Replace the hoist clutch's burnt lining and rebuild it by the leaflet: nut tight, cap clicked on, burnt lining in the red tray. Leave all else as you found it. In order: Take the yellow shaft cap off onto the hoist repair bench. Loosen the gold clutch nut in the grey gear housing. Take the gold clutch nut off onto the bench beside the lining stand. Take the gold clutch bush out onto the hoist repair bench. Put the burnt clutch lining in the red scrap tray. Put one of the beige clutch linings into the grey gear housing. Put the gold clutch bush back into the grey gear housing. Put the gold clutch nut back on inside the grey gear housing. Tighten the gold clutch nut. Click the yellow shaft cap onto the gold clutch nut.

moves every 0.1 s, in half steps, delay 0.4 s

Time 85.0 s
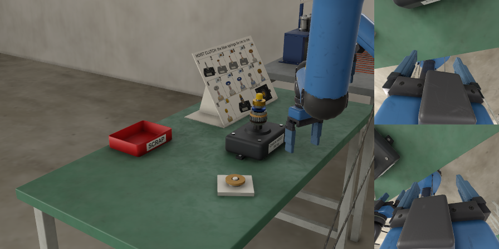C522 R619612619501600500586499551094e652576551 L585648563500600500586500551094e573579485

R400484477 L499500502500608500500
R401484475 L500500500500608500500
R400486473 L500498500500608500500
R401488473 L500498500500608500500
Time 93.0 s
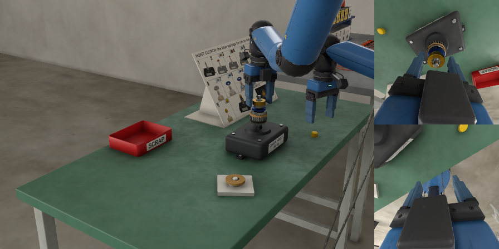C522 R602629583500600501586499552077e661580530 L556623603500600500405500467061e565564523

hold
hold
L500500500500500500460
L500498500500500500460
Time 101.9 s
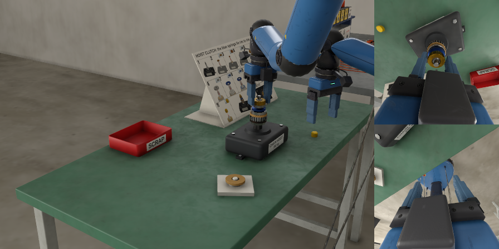C522 R599625572500600500586501552080e665580527 L556622603500600500405500468048e565564523

L500500500500500500460
L500500500500500500490
L500500500500500500490
L500500500500500500490
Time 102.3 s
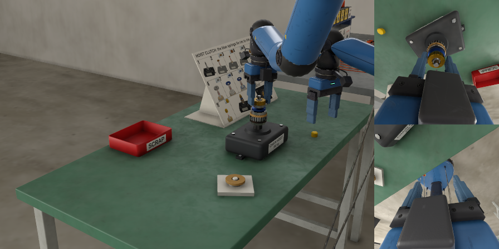C522 R599625572500600500586501552080e665580527 L556622603500600500405500467041e565564523

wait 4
L500500500500454500500
L500500500500408500500
L500500500500394500500
L500500500500392500500
L500500500500392500500
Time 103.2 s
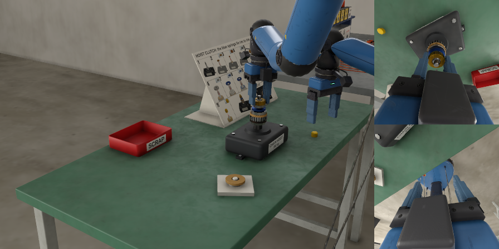C522 R599625572500600500586501552080e665580527 L556622603500600500407500463041e565564524

L498500499500392500500
L498500499500392500500
L498500499500392500500
R498500499 L500500500500392500500
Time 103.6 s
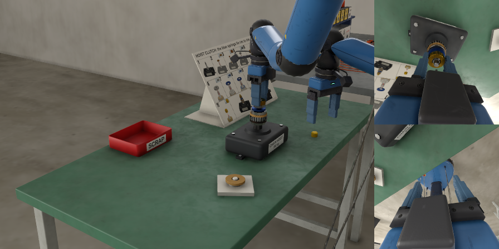C522 R599625572500600500586501552080e665580527 L557622603500600500464500407041e565564524

L500500500500392500500
L498500499499392502500
L499500497499392502500
L499500497499392502500
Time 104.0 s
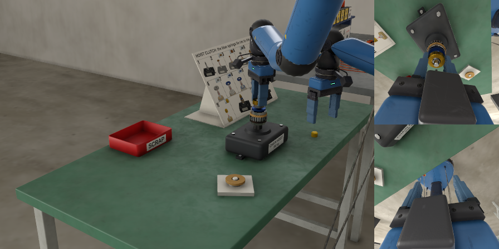C522 R599625572499600500586501552080e665580527 L557622603500600500554500416041e565564524

L501500498499392502500
L501500498499392502500
L501500498499392502500
L501500498499392502500
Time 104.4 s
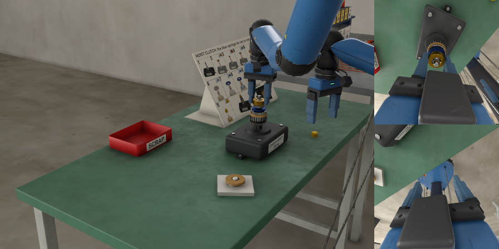C522 R599625572500600500586501552080e664580527 L556622603500600500596500473041e565564524

L501500498499392502500
L501500498499392502500
L501500498499392502500
L501500498500392500500
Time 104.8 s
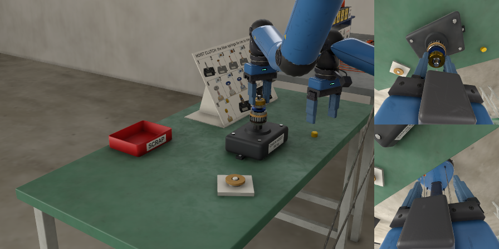C522 R599625572500600500586500552080e664580527 L556622603500600500584500554041e565564523

L501500498498392499500
L501500498498392499500
L500500500500392500500
L500500500500392500500
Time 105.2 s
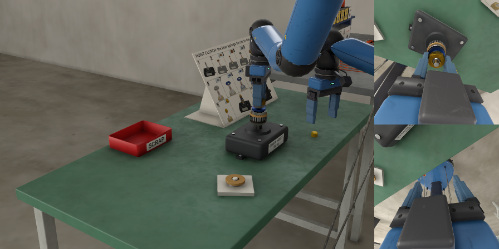C522 R599625572500600500586501552080e664580527 L556622603500600500517500599041e565565523

L500500500500392500500
L500500500500392500500
L500500500500400500510
L500500500500438500508
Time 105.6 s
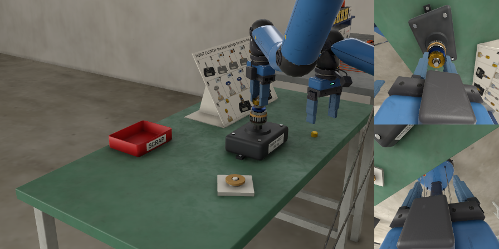C522 R599625572500600500586501552080e665580527 L556622603500600500438500579041e565564523

hold
hold
L500498500500508500500
L500498500500546500500
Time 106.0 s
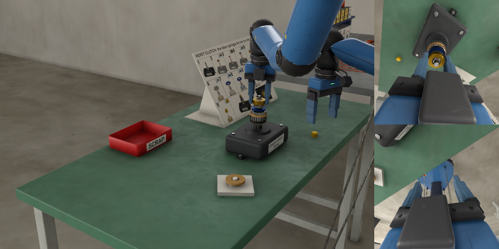C522 R599625572500600500586501552080e665580527 L556622603500600500401500515041e565564523

L500498500500586500500
L500500500500604500500
L500500500500608500500
L500500500500608500500
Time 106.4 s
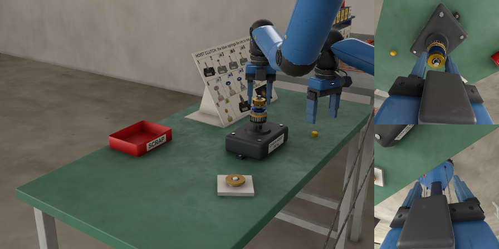C522 R599625572500600500586501552080e664580527 L556622603500600500402500518049e565564523

L500500500500608500500
L501500498498608499500
L501498498498608499500
L500498500500608500500
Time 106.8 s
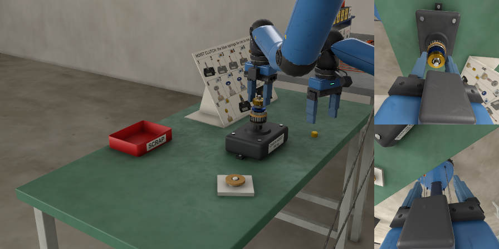C522 R599625572500600500586501552080e664580527 L556622603500600500453500588049e565564523

L500500500500608500500
L500500500500608500500
L500498500500606500500
L500500500500606500500
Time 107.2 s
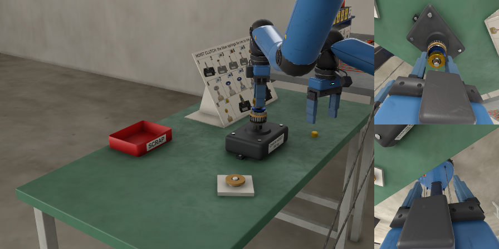C522 R599625572500600500586501552080e664580527 L556622603500600500524500597049e565564523

L500500500498608499500
L500500500498608499500
L500498500500608500500
L501500498500608500500
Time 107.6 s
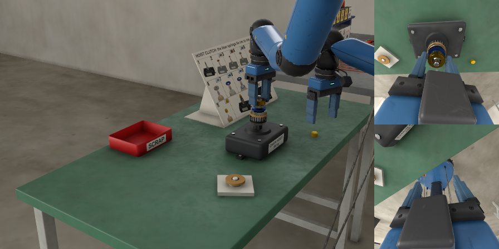C522 R599625572500600500586501552080e664580527 L556622603500600500592500538049e565564523

L501500498500608500500
L500500500500608500500
L500498500500608500500
L500498500500608500500
